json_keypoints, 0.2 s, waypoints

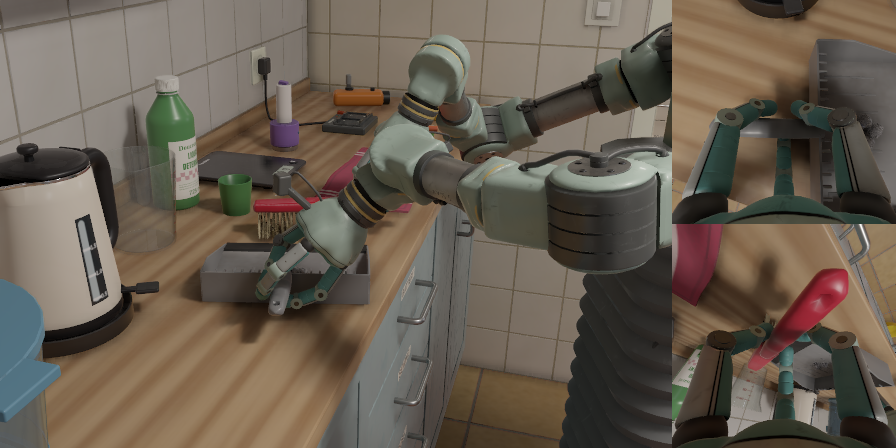R 560 -129 944, 41 -1 -91, 1 100 0, 22, tips 0 -22 146, 16 10 144, -13 11 144. L 697 150 924, 69 1 -72, 37 -86 35, 20, tips 0 18 146, 15 -9 147, -16 -9 147. Camera 603 999 1369, 1 -92 -38, -100 -2 0
{"right": {"points": [510.8, -128.8, 1053.8, 559.8, -150.6, 944.4, 560.4, -108.3, 944.4], "thumb": [0.0, -21.9, 146.4], "index": [15.8, 9.7, 144.1], "middle": [-13.0, 11.0, 144.1]}, "left": {"points": [613.4, 148.6, 1010.8, 703.9, 132.4, 931.3, 689.2, 166.7, 917.4], "thumb": [0.0, 17.8, 146.4], "index": [15.3, -8.7, 146.8], "middle": [-15.7, -9.2, 146.7]}}

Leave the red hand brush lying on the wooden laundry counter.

{"right": {"points": [510.9, -128.8, 1054.3, 559.8, -150.4, 944.9, 560.4, -108.9, 944.9], "thumb": [0.0, -23.5, 146.4], "index": [16.3, 9.2, 144.2], "middle": [-13.6, 11.5, 144.7]}, "left": {"points": [613.3, 148.5, 1011.4, 709.7, 118.7, 937.2, 683.2, 180.2, 912.5], "thumb": [0.0, 33.3, 146.4], "index": [31.3, -18.0, 146.2], "middle": [-30.0, -16.9, 145.1]}}
